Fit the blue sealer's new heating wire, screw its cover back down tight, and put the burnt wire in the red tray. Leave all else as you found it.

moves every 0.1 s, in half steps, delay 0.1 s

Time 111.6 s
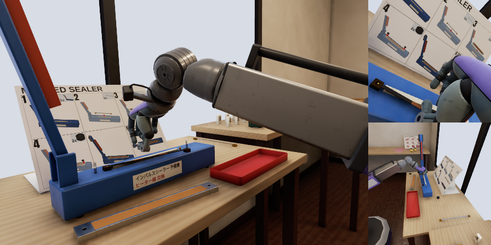C508 R468535388486598510446484583008t518529604i518567605m507536587r491531578l482532570e515499353

R442510461487500479500
R465510477490500486500
R488506490
hold
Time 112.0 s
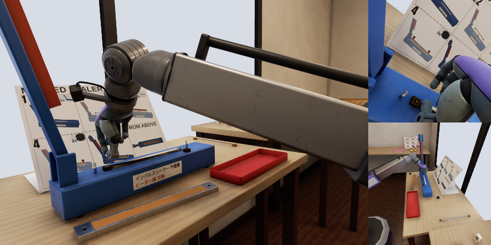C508 R455537379500600501445499583008t518529604i518567605m507536587r491531578l482532570e496495349

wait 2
R502496500
hold
R502496500
R502496502
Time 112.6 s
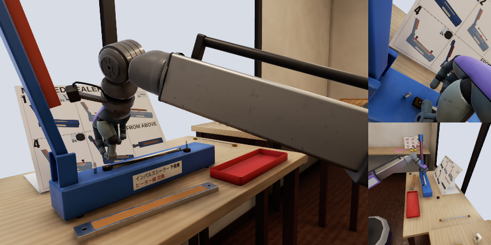C508 R455537379500600501445500583008t518529604i518567605m507536587r491531578l482532570e496495349

hold
hold
hold
R505512495
R508528489
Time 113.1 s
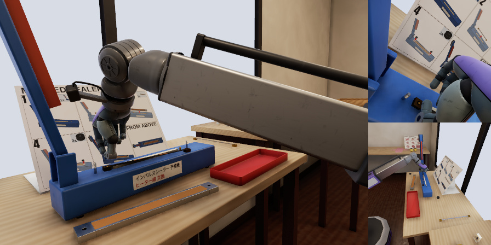C508 R455537379500600501445500583008t518529604i518567605m507536587r491531578l482532570e496495350

R508534491
R505528497
R502516498
R502506498
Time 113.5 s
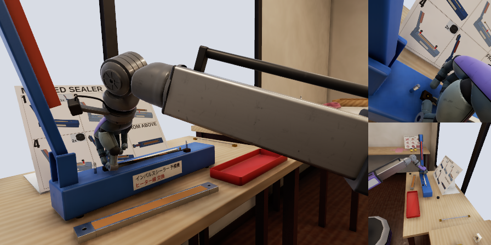C508 R456543378500600501445500583008t518529604i518567605m507536587r491531578l482532570e497501348

hold
R502500500498500500500i500499500
hold
hold
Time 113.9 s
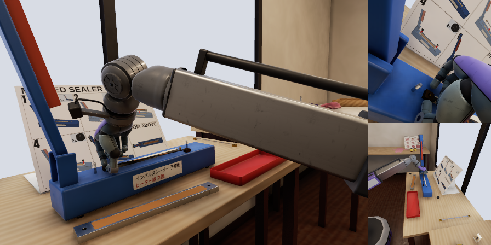C508 R456544378500600500445500583008t518529604i518567605m507536587r491531578l482532570e497502348

R502500498t500502500i500498500
Rt500505500i501496500
Ri501496500
Ri501496500
Rt500502500i500496500
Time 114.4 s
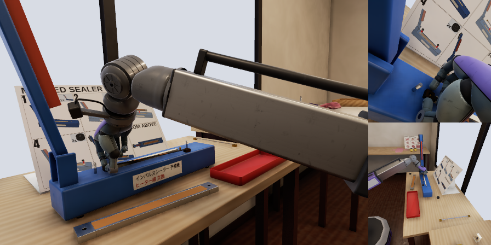C508 R456544378500600500445500583002t518532604i519563604m507536587r491531578l482532570e497502348

Rt500497500i500496500
Ri500496499
Rt500500499i500499500
Rt500505498i500498498m500499498r500499497l501500499
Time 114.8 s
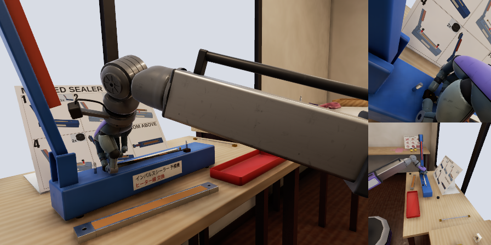C508 R456544378500600500445500583002t518531604i519559604m507536587r491531578l482532570e497502348

Rt500506498i500497498m500498496r501499496l502499496
R502496500i501496498
R502488500m500498496r500499496l502499496
R504480501m500498496r500499496l501499496
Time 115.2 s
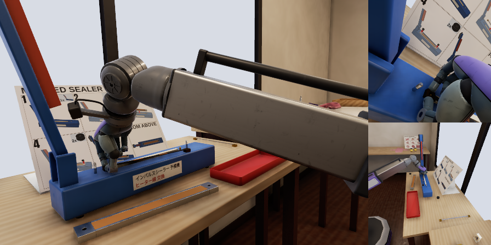C508 R456544378500600500445500583000t518534604i519559604m507534583r492531575l483531566e497502348

R507476495500496500500m500498496r500499496
R510478490500492500500m500499496r500499496l501500497
R518486481500488500500m500499496r500499496l501500498
R523496476500484500500
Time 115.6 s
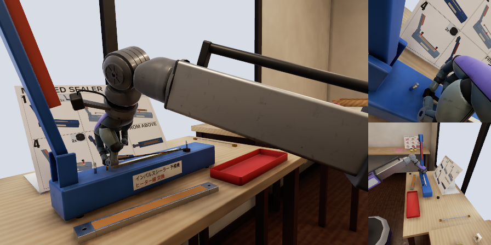C508 R457540376500600500442500581000t518535604i519559604m507533579r492529571l484530562e498498348

R522506478500484502500m500500497r500499496l500501498
R517514483500488502500t500502499i500497499m500500498r500500497
R510518492500494500500t500501500i500499500m500500501r500500499l500500501
R505516497t500499500i500501500r500500502l500500501
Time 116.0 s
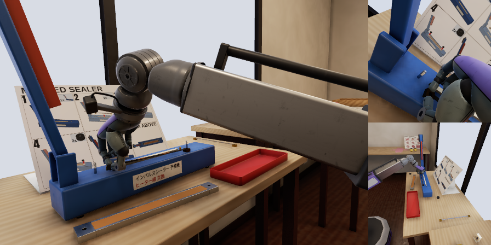C508 R461542372500600500434500575000t518535604i519559604m507532575r492529568l483531559e504500345

Rr500500502
Rt500498499l501500501
Ri500501500
Rt500496500i500503500
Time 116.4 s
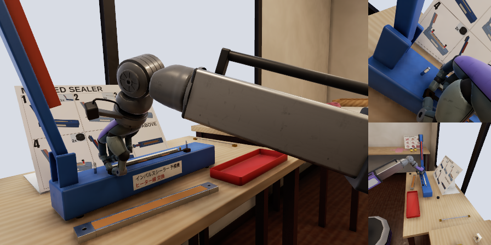C508 R461544372500600500434500575000t518533604i519561604m507532577r492529570l483531561e505502345

R502498500i499504500
Rt500498500
R502500500i500501500
Rt500501500
Ri500500501
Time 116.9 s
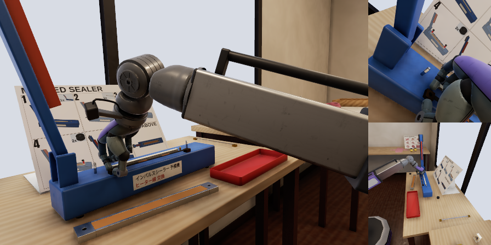C508 R461544372500600500434500575003t518530604i519564604m507532577r492529570l484530561e504502345

hold
Ri500500501
hold
R502490500i500500501
R502472500
R509460508i500501500m500501503r500501502l500500503
R523458520500502500500m500502506r500501503l499501506
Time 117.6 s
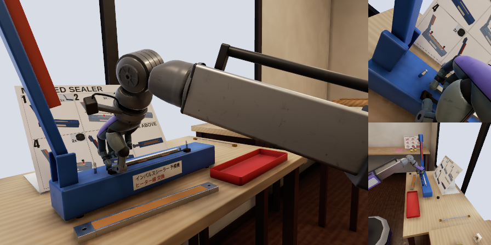C508 R461541372500600500434500575002t518531604i519564605m507532577r492529570l484530561e504500345

R540466540t500503500i500498499m499504509r499502507l498502510
R555474557500504500500t500503499i500496499m499503506r499501505l499502507
R563484568500506500500t499501500i499499500m500502504r499501504l500501505
R564494571500506500500i500499500l500501502
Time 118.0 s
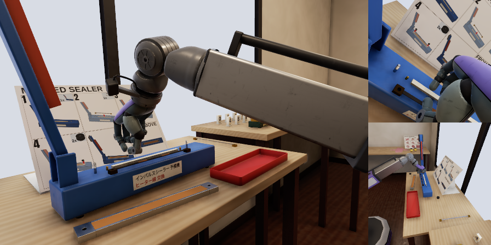C508 R469535381500600500435500576001t518533604i519562604m506535585r491531577l482532569e510494351

R556504559500506500500t500503499i501497499m500500499r500500498l501500499
R541512542t500502500i500499500m500501501r500500499l500501501
R524514525t500502499i500497499m499500500l501500500
Rt500500501i499501500m500501501l500500502
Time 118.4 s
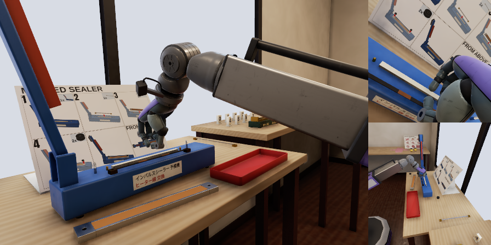C508 R479536392500600500438500578000t518534604i519560604m506536586r491531578l482532570e520495361

Rl500500501
hold
R504498501
hold
hold
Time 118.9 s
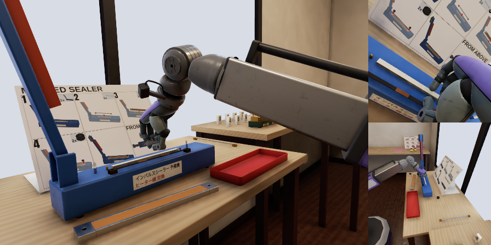C508 R480537393500600500438500578000t518534604i518561604m506537586r491531578l481532570e520496362

R504498501
hold
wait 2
R507512495
R510528492
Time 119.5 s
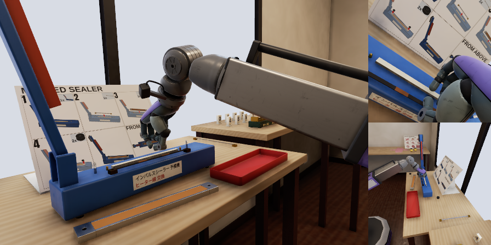C508 R480537393500600500438500578000t518534604i518561604m506537586r491531578l481532570e521496362

R507534493
R505530497
R502518500
hold
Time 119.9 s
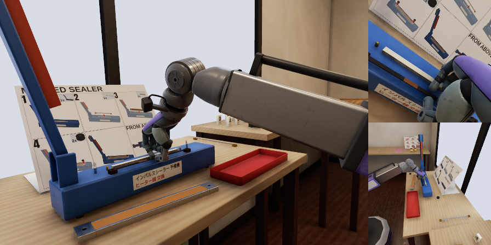C508 R481544391500600500438500578000t518534604i518561604m506537586r491531578l481532570e522502360

R502500500
Rt500499500i500501501
Rt500502500i500499501
Rt500505500i501496500
hold
Ri500496500
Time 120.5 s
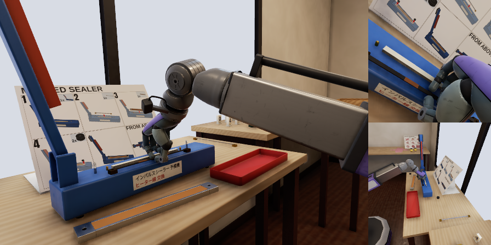C508 R481544392500600500438500578000t517537604i519559604m506537586r491531578l481532570e522503360

Rt500502500i500496499
Rt500499499i500499499m500499500
R502498500t500500498i500498498m500498496r500499496l501500497
R502490500i501497498l502499496
R504480501t501502499m500498496r500499496
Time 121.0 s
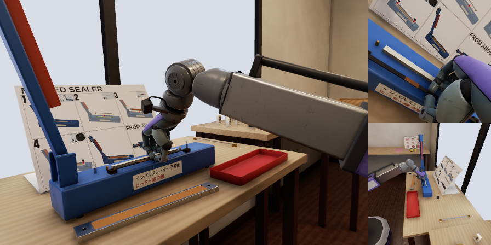C508 R481544392500600500438500578000t517538603i519556603m506535585r491531577l482532569e522503360

R506474501i500498500m500498496r500499496l501499496
R513474504m500499496r500499496l501500497
R538478515t500503499m500499496r500499496
R566486528i501497499m500500497r500500496l501500499
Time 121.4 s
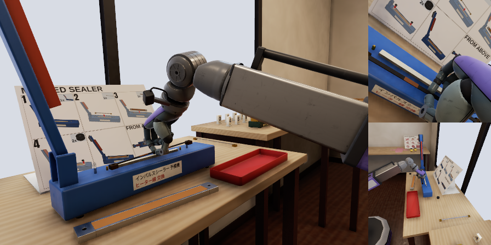C508 R483540392500600500438500578000t518538603i519556603m507534580r491530572l483531564e523499361

R591494537
R602500541
R606502544
R608504546
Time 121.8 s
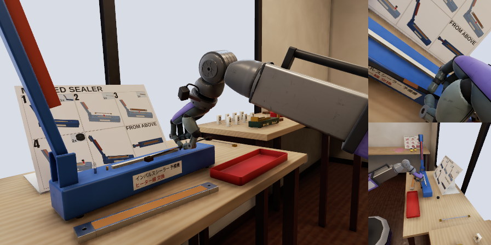C508 R501539400500600500438500578000t517538604i520555604m507534578r492530571l483531563e538499366

R608508546
R608510544
R606512544
R606516544
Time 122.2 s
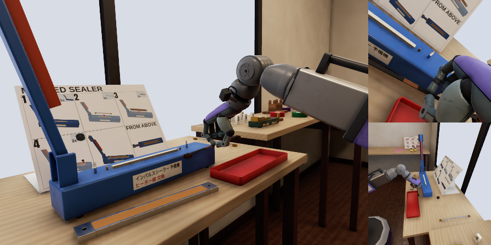C508 R523541409500600500438500578000t517538604i520555604m507534578r492530571l483531563e558501373

R604522543
R596524540
R577526532
R551526521
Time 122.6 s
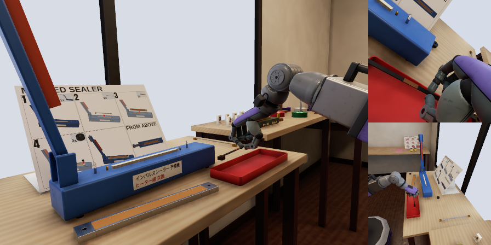C508 R544546418500600500438500578000t517538604i520555604m507534578r492530571l483531563e576505379

R525518511
hold
R502498500
hold
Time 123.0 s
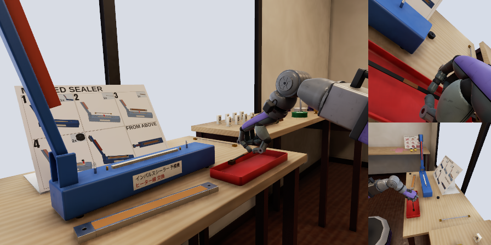C508 R549549420500600500438500578000t517538604i520555604m507534578r492530571l483531563e582509381

hold
hold
R500500498
R498500498
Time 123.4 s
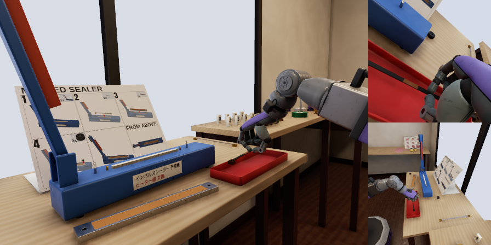C508 R549549420500600500438500578000t517538604i520555604m507534578r492530571l483531563e581508381

hold
hold
hold
R500516502
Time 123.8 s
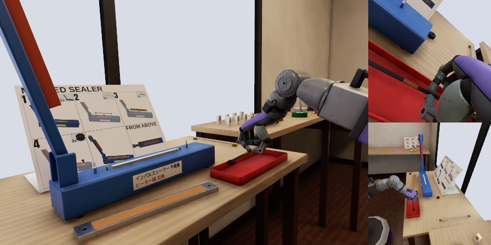C508 R548549420500600500438500578000t517538604i520555604m507534578r492530571l483531563e581509381

R499534504
R499542504
R502540502t501502499i500498498l501500500
R502530500t500501500i500499500r500500499l501500500
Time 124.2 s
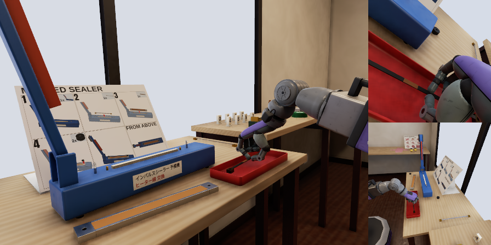C508 R548556420500600500438500578000t517538604i520555604m507534578r492530571l483531563e581513381

R502518500t500499500i500501500r500500501l500500501
Rr500500501l500500501
R500500500t500499499i500501500r499500500
Rt500498500r500500499
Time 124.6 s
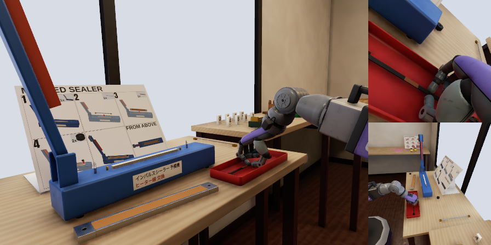C508 R548560420500600500438500578000t518537604i520557604m507534578r491530571l482530563e581517381

Rt500496502i500503501
Rt500495501i499507501m500501503r500500501l500501502
Rt500497500i499508501m500501506r500501503l500501505
Ri498507501m500502507l500501506
R502496500m500502506r500501503l500501505
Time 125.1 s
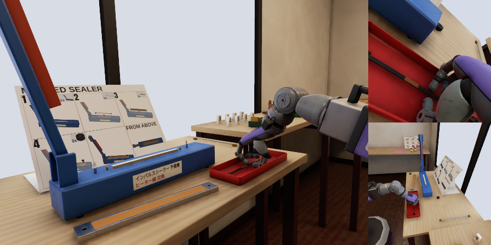C508 R548560420500600500438500578001t518532604i519562604m507534581r492530574l482531566e581517381

R502478500t500501500i498503501r500501503
R502456500t500499500i499502501l500501502
R501450504502504502500i500499500l500501502
R500456510502508502500m500500501
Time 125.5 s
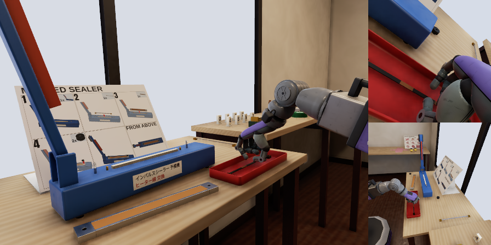C508 R548554420500600500438500579004t518532604i518566605m507536586r492531577l482532569e581514381

R502472521504518503500t500499500r500500501
R503482531506528503500
R504492535506534503500
R502494535503538505500
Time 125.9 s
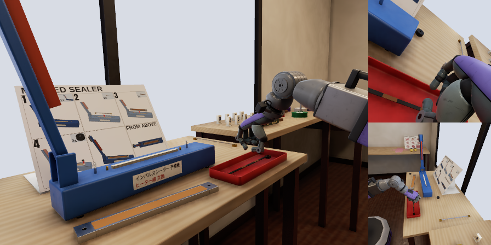C508 R548549426498600503451496587004t518531604i518565605m507536587r492531578l482532570e580509382

R502496533503538505500
R503498529502538502500
R503500527502538502500
R501500527502538502500
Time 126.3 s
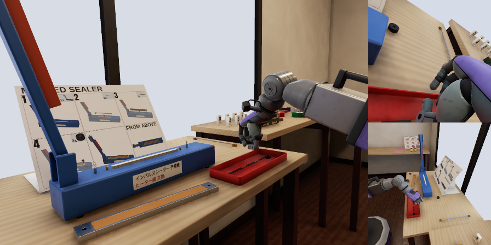C508 R548548432497600505477494597004t518531604i518565605m507536587r492531578l482532570e575509384

R502498525502538502500
R502500525500538502500
R502500525500538502500
R502500525500538502500
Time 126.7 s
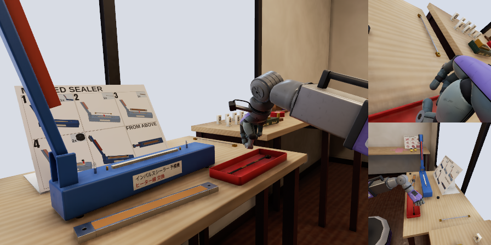C508 R549549438496600506504494600004t518531604i518565605m507536587r492531578l482532570e568509387

R502500525500538502500
R502500525498538502500
R502500525498538502500
R503502527498538502500
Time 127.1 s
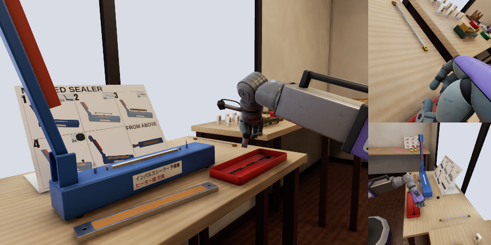C508 R549549443496600506532495595004t518531604i518565605m507536587r492531578l482532570e561508393

R503502527498536500500
R503502529496538499500
R501502529496538499500
R503504531496538499500
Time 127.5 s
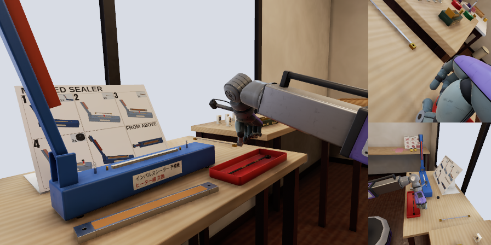C508 R549550449497600505556498583004t518531604i518565605m507536587r492531578l482532570e554508401

R502506533496536499500
R501510537494534497500
R502514533494530497500
R502514525496522497500
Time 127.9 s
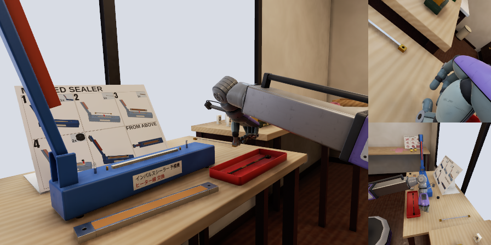C508 R549552456499600502576499566004t518531604i518565605m507536587r492531578l482532570e547508413

R502510513498510500500
hold
R502498500500500500500
hold
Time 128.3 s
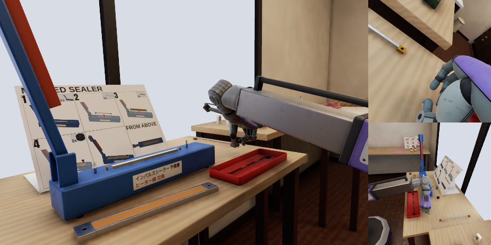C508 R549554458500600500580500560004t518531604i518565605m507536587r492531578l482532570e544510419

hold
B507498500
B519495500
B534491500
B545487500
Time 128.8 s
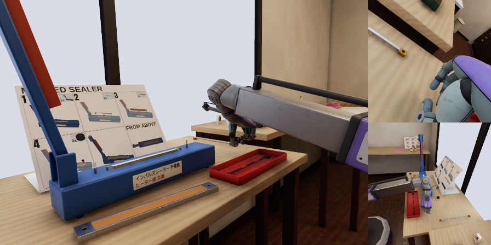C508 R548553461500600501580500560004t518531604i518565605m507536587r492531578l482532570e542510422

B553485500
B555484500
B553485500
B548486500
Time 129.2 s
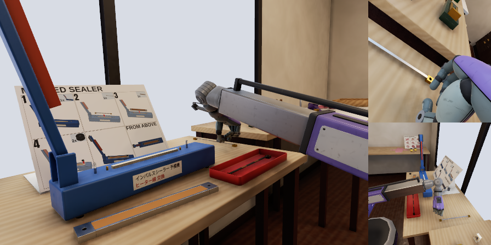C508 R538554481500600500580500560004t518531604i518565605m507536587r492531578l482532570e533510442

R502498498 B538490500
B524494500
hold
hold
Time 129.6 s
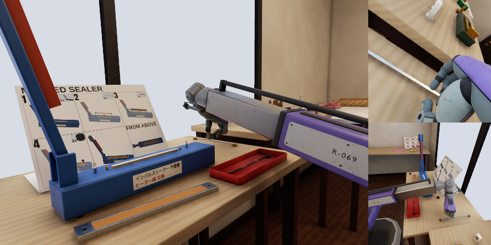C508 R531554497500600500580500560004t518531604i518565605m507536587r492531578l482532570e526510457

hold
hold
hold
hold
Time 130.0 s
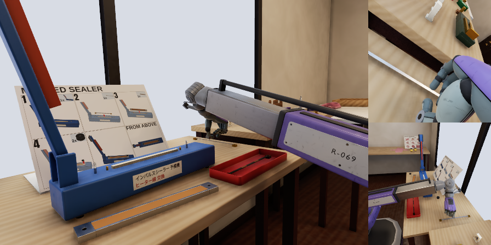C508 R531554497500600500580500560004t518531604i518565605m507536587r492531578l482532570e526510457

hold
R504490523
R508484548
R508494554
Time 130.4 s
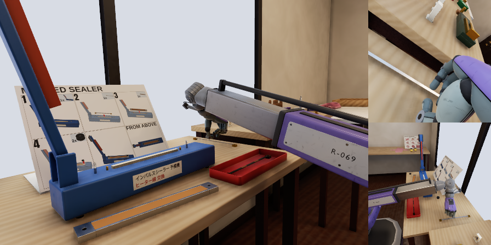C508 R531553498500600500580500560004t518531604i518565605m507536587r492531578l482532570e526509459

R507508542
R504508525
hold
hold
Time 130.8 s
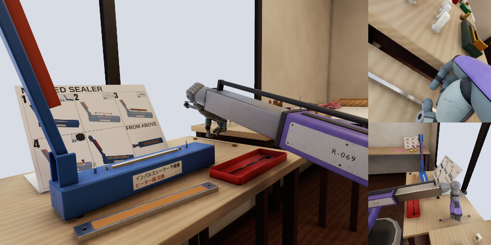C508 R532554507500600500580500560004t518531604i518565605m507536587r492531578l482532570e526510468

hold
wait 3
R502496498
hold
hold
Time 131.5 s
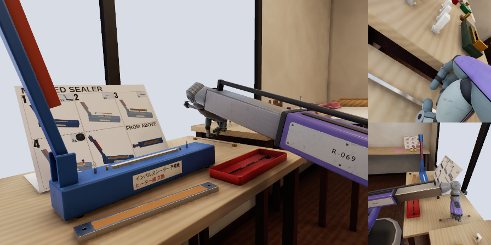C508 R532553508500600500580500560004t518531604i518565605m507536587r492531578l482532570e526509468

hold
R497514493
R494528489
R496534491
R499530496
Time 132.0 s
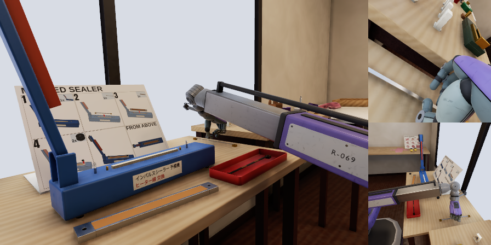C508 R531556506500600500580500560004t518531604i518565605m507536587r492531578l482532570e525512466

R500518498
R502504498
R502500498
hold
